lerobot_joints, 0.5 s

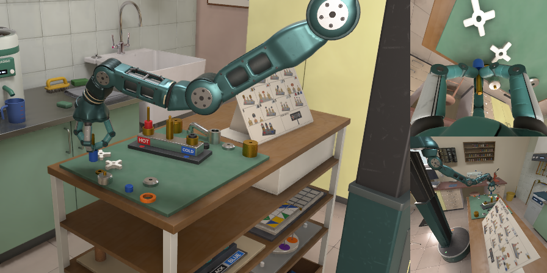R joints -27 47 56 -10 -64 -165, 625 265 70, 0 0 -100, -97 -24 -1, 4, tips 0 -10 135, 9 5 135, -9 5 135. Torso joints 732. Base. Camera -417 900 568, 65 -68 -35, -71 -70 4
{"j1.pos": -27.4, "j2.pos": 46.6, "j3.pos": 56.1, "j4.pos": -9.6, "j5.pos": -63.5, "j6.pos": -165.2, "grip.pos": 2, "thumb_x.pos": 0.0, "thumb_y.pos": -9.8, "thumb_z.pos": 135.4, "index_x.pos": 8.8, "index_y.pos": 5.1, "index_z.pos": 135.4, "middle_x.pos": -8.9, "middle_y.pos": 5.1, "middle_z.pos": 135.1, "t1.pos": 731.5, "forward.pos": 0.0, "left.pos": 0.0, "turn_left.pos": 0.0}

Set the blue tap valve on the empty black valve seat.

{"j1.pos": -20.6, "j2.pos": 33.9, "j3.pos": 89.4, "j4.pos": -14.5, "j5.pos": -85.7, "j6.pos": -161.3, "grip.pos": 0, "thumb_x.pos": 0.0, "thumb_y.pos": -0.8, "thumb_z.pos": 128.1, "index_x.pos": -5.4, "index_y.pos": -2.5, "index_z.pos": 123.8, "middle_x.pos": 4.5, "middle_y.pos": -2.5, "middle_z.pos": 123.5, "t1.pos": 731.5, "forward.pos": 0.0, "left.pos": 0.0, "turn_left.pos": 0.0}
